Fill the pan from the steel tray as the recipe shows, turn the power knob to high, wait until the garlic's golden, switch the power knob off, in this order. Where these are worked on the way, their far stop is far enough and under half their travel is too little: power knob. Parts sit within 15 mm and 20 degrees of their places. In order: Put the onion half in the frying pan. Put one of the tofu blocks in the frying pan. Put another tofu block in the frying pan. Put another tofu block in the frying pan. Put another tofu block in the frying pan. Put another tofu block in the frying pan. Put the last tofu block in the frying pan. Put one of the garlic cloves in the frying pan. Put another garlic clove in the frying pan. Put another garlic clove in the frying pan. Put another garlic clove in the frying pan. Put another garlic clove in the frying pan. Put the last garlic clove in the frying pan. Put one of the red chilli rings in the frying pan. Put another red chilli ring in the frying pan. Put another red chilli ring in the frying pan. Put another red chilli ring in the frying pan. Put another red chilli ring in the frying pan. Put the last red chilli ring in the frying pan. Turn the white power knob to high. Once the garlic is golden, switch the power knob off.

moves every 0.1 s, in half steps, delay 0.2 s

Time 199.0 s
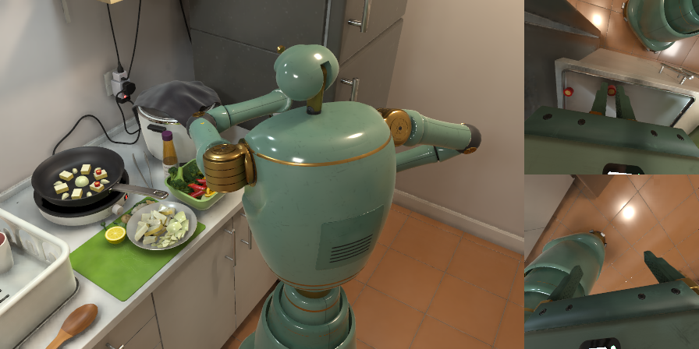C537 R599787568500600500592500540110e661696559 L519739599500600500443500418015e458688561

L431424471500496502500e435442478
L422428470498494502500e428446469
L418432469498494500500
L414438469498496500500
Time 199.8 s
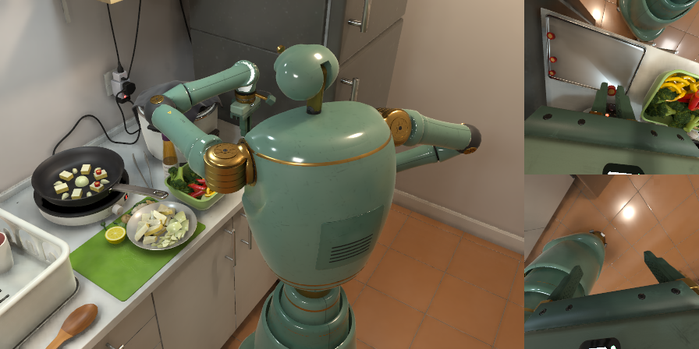C537 R598787568500600500592500540110e661696559 L489710588500600501448501414015e431667549

L400458469498496502500
L397462470498494502500e450490430
L397468470500494500500e454494426
L395474472500496500500e460496427
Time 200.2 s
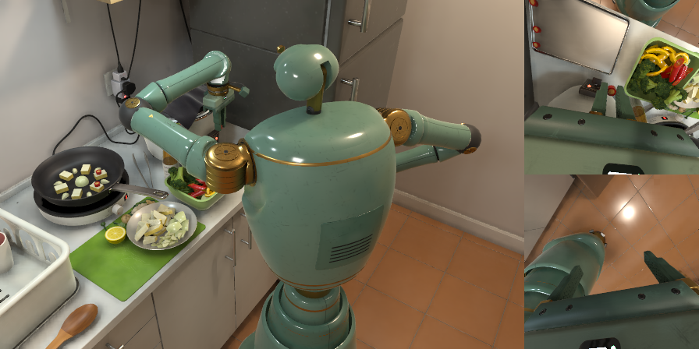C537 R598787567500600500592500540110e661696559 L468700582500600500452500413015e418661535

L393476472500496502500e466494428
L393482472498494502500e472502433
L393486474498494502500
L390492475500494502500
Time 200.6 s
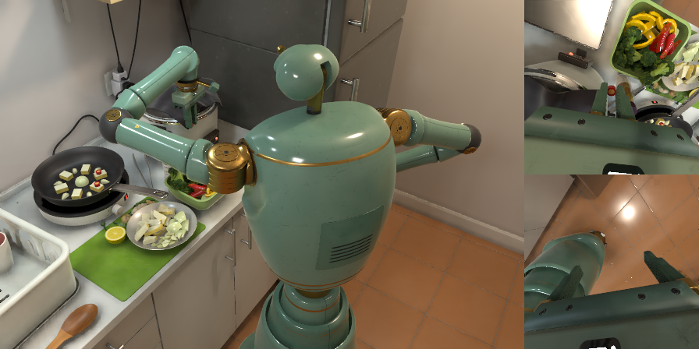C537 R598787567500600500592500540110e661696559 L446695576500600501455501411015e409660519

L390496475500494500500
L390502475
L390506477500496502500
L390512479500494502500
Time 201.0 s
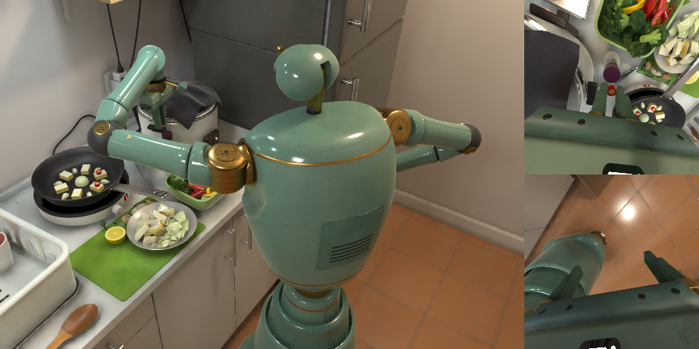C537 R598787567500600500592500540110e661696559 L422693571501600500458501409015e404662506

L392520480500494502500
L394526480500494502500
L394530482500494502500
L395538484500496502500
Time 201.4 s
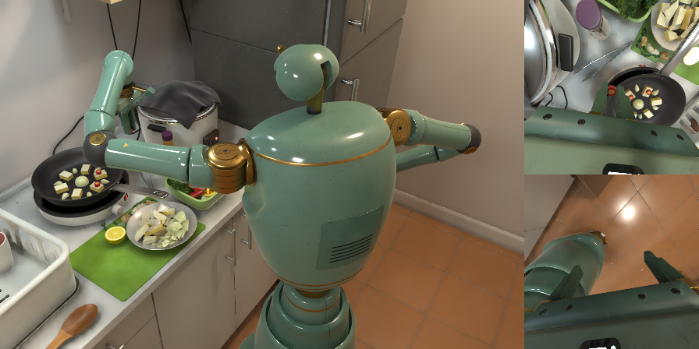C537 R598787567500600500592500540110e661696559 L399696568501600500462500408015e403665500

L399544487500496502500
L404550490500494502500
L412554491501494504500
L426556493501496504500
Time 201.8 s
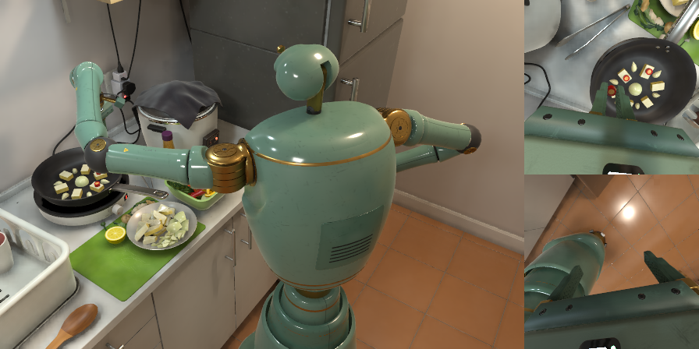C537 R598787567500600500592500540110e661696559 L377705565502600500465500406015e403670500

L444550494
L464540497500498502500
L480530499
L492518501
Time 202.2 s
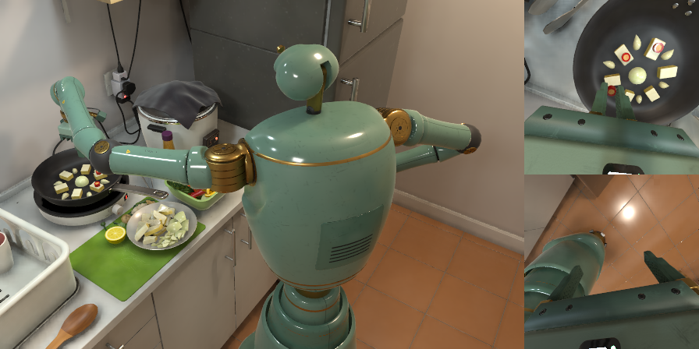C537 R598787567500600500592500540110e661696559 L363715564501600500467500405015e404675505

hold
hold
hold
hold
L500512498
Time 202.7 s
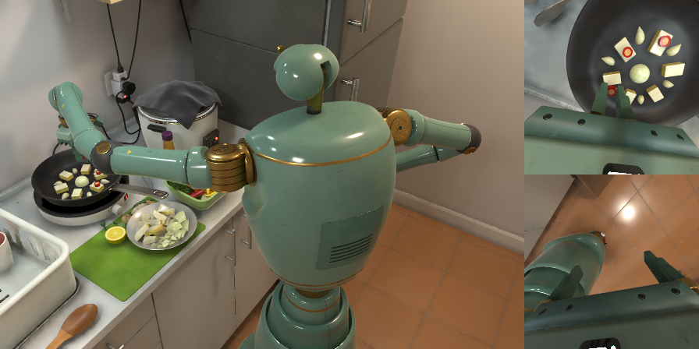C537 R599787567500600500592500540110e661696559 L361719564500600500468500405015e404677507

L500524498
L500528498
L500528500
L500520500
